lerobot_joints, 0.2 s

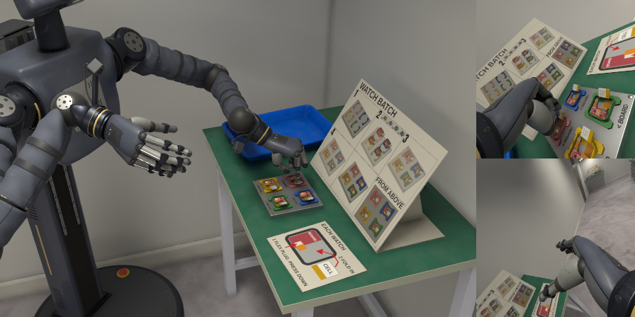R joints 59 52 -34 141 33 -89 128, 513 -168 395, 66 65 -38, 72 -70 5, 96, tips 15 -12 123, 21 106 124, 4 106 125, -13 107 122, -28 104 102. L joints 38 52 -54 112 9 -68 64, 587 267 62, 31 11 -94, -94 -11 -32, 0, tips 21 -45 80, 17 -48 124, 6 -43 74, -10 -40 66, -22 -38 60. Torso joints 667. Base. Camera 1053 -898 933, -41 73 -54, 88 47 -4
{"right_j1.pos": 59.4, "right_j2.pos": 52.0, "right_j3.pos": -33.6, "right_j4.pos": 141.2, "right_j5.pos": 33.1, "right_j6.pos": -89.0, "right_j7.pos": 128.5, "right_grip.pos": 100, "right_thumb_x.pos": 14.9, "right_thumb_y.pos": -12.0, "right_thumb_z.pos": 123.1, "right_index_x.pos": 21.1, "right_index_y.pos": 105.6, "right_index_z.pos": 124.2, "right_middle_x.pos": 3.9, "right_middle_y.pos": 106.3, "right_middle_z.pos": 125.3, "right_ring_x.pos": -12.6, "right_ring_y.pos": 106.7, "right_ring_z.pos": 121.6, "right_little_x.pos": -28.2, "right_little_y.pos": 104.4, "right_little_z.pos": 102.2, "left_j1.pos": 38.0, "left_j2.pos": 51.7, "left_j3.pos": -53.7, "left_j4.pos": 112.5, "left_j5.pos": 8.9, "left_j6.pos": -68.2, "left_j7.pos": 64.3, "left_grip.pos": 0, "left_thumb_x.pos": 21.1, "left_thumb_y.pos": -44.7, "left_thumb_z.pos": 80.5, "left_index_x.pos": 17.2, "left_index_y.pos": -47.8, "left_index_z.pos": 124.4, "left_middle_x.pos": 6.2, "left_middle_y.pos": -43.3, "left_middle_z.pos": 74.5, "left_ring_x.pos": -10.1, "left_ring_y.pos": -40.3, "left_ring_z.pos": 66.3, "left_little_x.pos": -22.0, "left_little_y.pos": -38.3, "left_little_z.pos": 59.8, "t1.pos": 667.3, "forward.pos": 0.0, "left.pos": 0.0, "turn_left.pos": 0.0}

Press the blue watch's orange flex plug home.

{"right_j1.pos": 59.4, "right_j2.pos": 52.0, "right_j3.pos": -33.6, "right_j4.pos": 141.4, "right_j5.pos": 33.0, "right_j6.pos": -89.2, "right_j7.pos": 128.6, "right_grip.pos": 100, "right_thumb_x.pos": 14.9, "right_thumb_y.pos": -12.0, "right_thumb_z.pos": 123.1, "right_index_x.pos": 21.1, "right_index_y.pos": 105.6, "right_index_z.pos": 124.3, "right_middle_x.pos": 3.9, "right_middle_y.pos": 106.3, "right_middle_z.pos": 125.3, "right_ring_x.pos": -12.6, "right_ring_y.pos": 106.7, "right_ring_z.pos": 121.6, "right_little_x.pos": -28.2, "right_little_y.pos": 104.3, "right_little_z.pos": 102.2, "left_j1.pos": 40.2, "left_j2.pos": 46.5, "left_j3.pos": -55.7, "left_j4.pos": 107.6, "left_j5.pos": 7.0, "left_j6.pos": -68.4, "left_j7.pos": 64.1, "left_grip.pos": 0, "left_thumb_x.pos": 21.0, "left_thumb_y.pos": -44.6, "left_thumb_z.pos": 80.4, "left_index_x.pos": 17.1, "left_index_y.pos": -47.8, "left_index_z.pos": 124.4, "left_middle_x.pos": 6.1, "left_middle_y.pos": -43.1, "left_middle_z.pos": 74.5, "left_ring_x.pos": -9.8, "left_ring_y.pos": -39.9, "left_ring_z.pos": 66.9, "left_little_x.pos": -21.9, "left_little_y.pos": -38.3, "left_little_z.pos": 59.7, "t1.pos": 668.1, "forward.pos": 0.0, "left.pos": 0.0, "turn_left.pos": 0.0}
